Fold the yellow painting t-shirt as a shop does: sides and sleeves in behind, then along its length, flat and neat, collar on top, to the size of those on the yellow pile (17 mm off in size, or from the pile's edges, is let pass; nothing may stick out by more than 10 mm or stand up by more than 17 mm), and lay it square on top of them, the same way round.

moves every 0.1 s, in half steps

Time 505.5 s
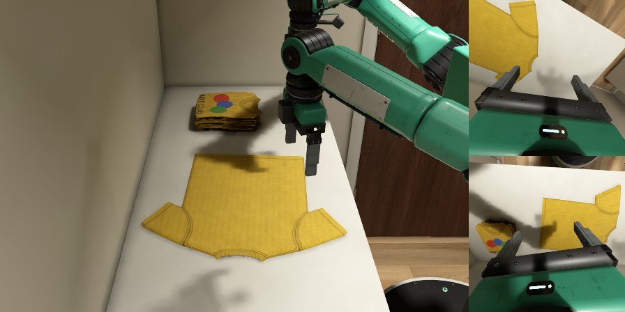C533 R542652570500600500521500402110e594612647 L530645459501600500521500402110e593603392

R503498498 L503498498
R502498496 L504498495
R502498492 L506498491 B500499498
R503498486500498500500 L509498484500498500500 B501497496
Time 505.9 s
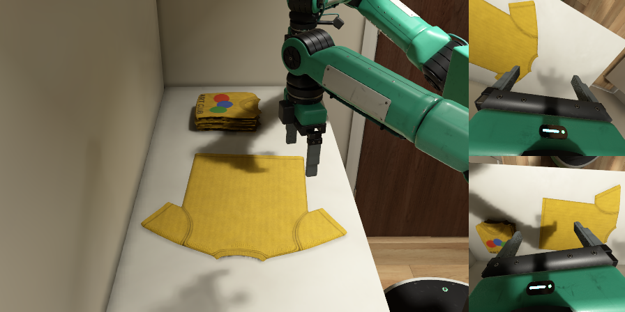C533 R542652570501600500521500402110e594612647 L530645459501600500521500402110e593603391

R504498481 L511498481 B502495494
R502498474500496500500 L512498475500496500500 B502494493
R500498468 L515500468 B502493491
R503496464501496502500 L519498461500496500500 B502492490
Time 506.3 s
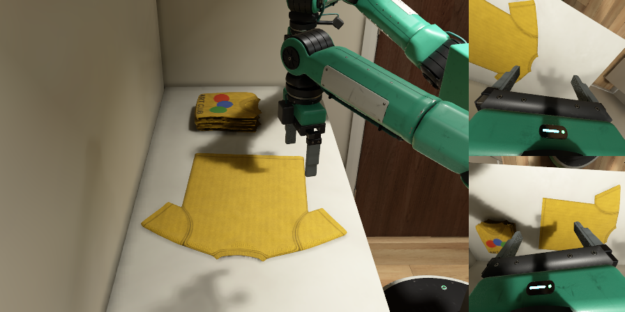C533 R542652570501600500521500402110e593609648 L530645459501600500521500402110e592603391

R502496460501494502500 L523498456500494500500 B503491488
R502498456500494500500 L524498453500494500500 B503489487
R500498450500494500500e471472467 L525500447500494500500 B503488485
R502500448500494500500e471470464 L525498444500494500500 B503487484
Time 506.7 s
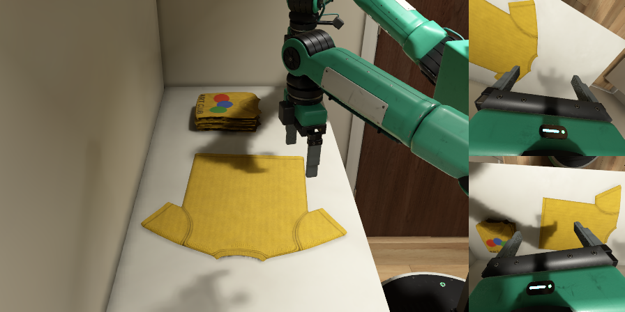C533 R542652570500600500521500402110e590604649 L530645459501600500522500402110e591605390

R503498443498494501500e467472462 L530498441500494500500e539504457 B504487482
R503498440498492501500e465476458 L533498437500492500500 B504486482
R502498438500492500500e463474455 L532498433500492500500 B504485481
R503498436500492500500e462476453 L531498431500492500500 B504484481
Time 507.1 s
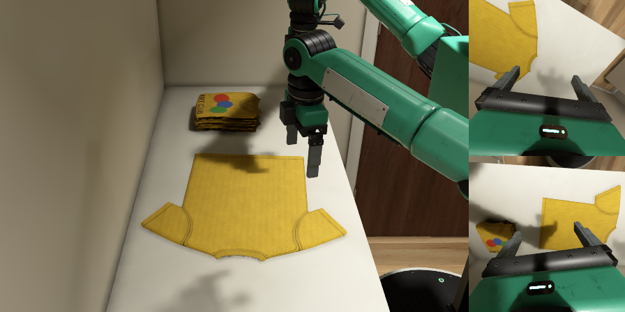C533 R542652569500600500521500402110e588598651 L531645458500600500522500402110e591606389

R503498436500492500500e461478452 L532498433500492500500 B505484480
R502498434500492500500e459478450 L534500432500492500500 B505484480
R500498435498492501500e462480451 L534500432500492500500 B504484480
R502498434498492501500e464482450 L534498429500492500500 B504484479
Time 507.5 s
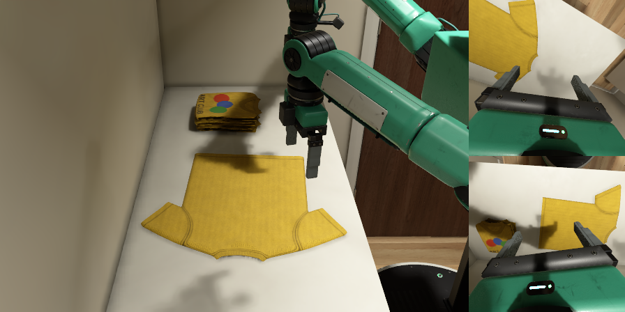C533 R542652569500600500521500402110e585593652 L531645458500600501522501402110e591609389

R504498435500492500500e463484448 L536496432499492498500 B505484479
R503498436500492500500e463484448 L533498434499492498500 B505484480
R499500438499492498500e466486448 L530500434500492500500 B504485481
R502498441500492500500 L530498437500492500500 B504486482
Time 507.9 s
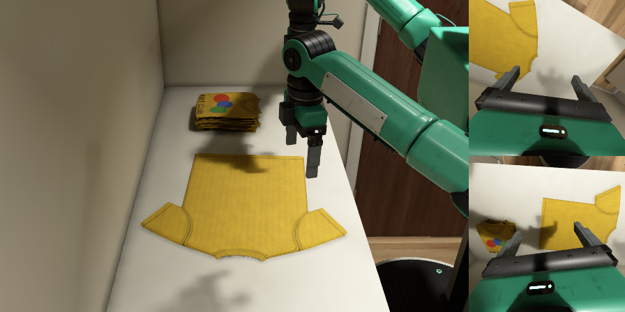C533 R542653569501600500521500402110e583589653 L530645458500600501522500402110e591613391

R503496443498492501500 L532498440500492500500 B504486482
R502498446498494501500 L529498442500492500500 B504486483
R501500451500494500500 L526498449498494501500 B503487484
R502498456500494500500e477490458 L524498453497494499500 B503489485
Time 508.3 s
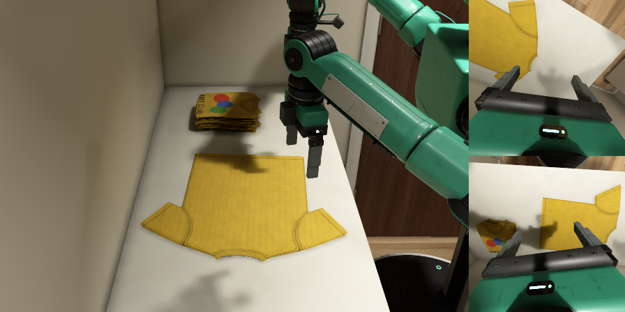C533 R542652569501600500521500402110e582588654 L531645458500600500522500402110e592618394

R504498459500494500500e481490465 L524498457 B503490487
R502498463498496501500e482494469 L522498461500496500500 B503491489
R500500468498496501500 L517498467500496500500 B502492490
R502500474500496500500 L514498474500496500500 B502493491
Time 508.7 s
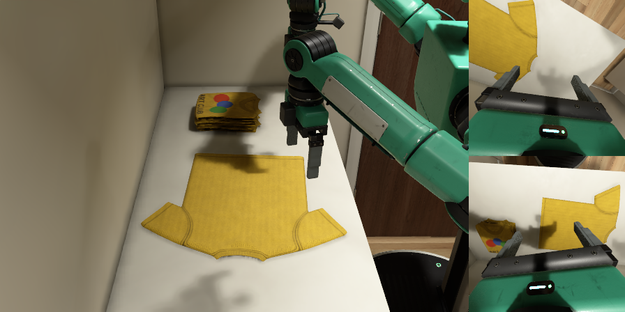C533 R542652569500600500521500402110e581586654 L531645458500600500522500402110e592621396

R502498482 L513498479 B502494493
R503498486500498500500 L511496483500498500500 B501496495
R502498492 L508496490 B501498496
R502498496
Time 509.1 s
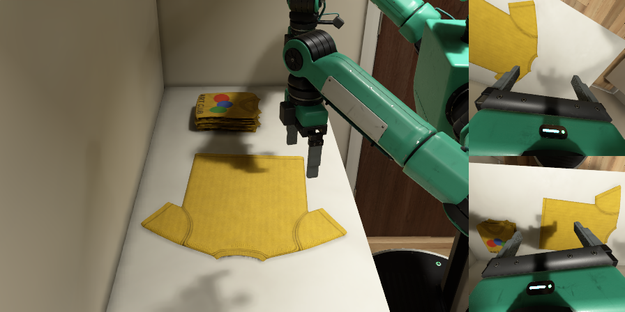C533 R542652569501600500521500402110e581585654 L531645458500600500522500402110e592623397

L503498501
hold
hold
R504510502500508500460 L508508509500492500460
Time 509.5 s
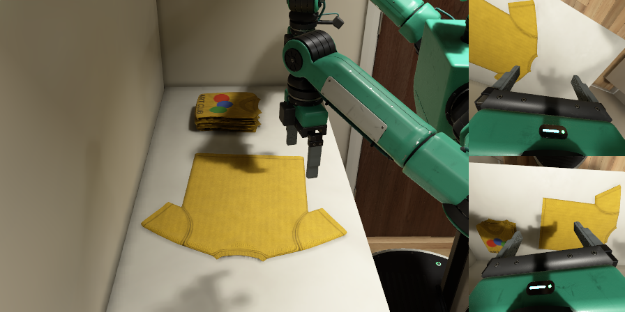C533 R542652569501600500520500402110e581585654 L531645458500600500522500403110e592623397

R504522502500518500460 L512522518500484500460
R503532501500524500460 L516532523500478500460
R504538502500528500460 L518536527500472500460
R506542501498532501475 L522540529500470500475
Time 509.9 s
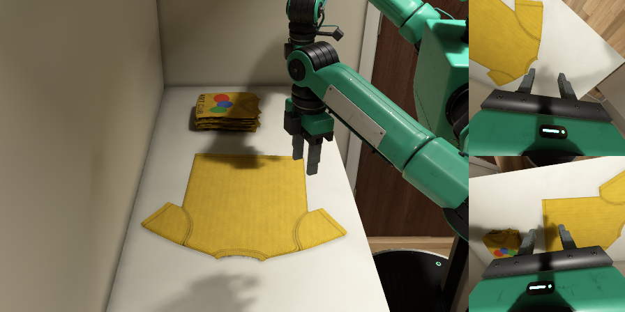C533 R542659569501600500504500400049e580587653 L533652463501600500537500407049e592625397

R506546501499534503500e494500492 L523544530500468500500
R506546501501534502500e492500488 L522546533500466500500
R506546501500534500500e491504489 L521546532500466500500
R506544501500532500500e491506489 L520542530501470502500
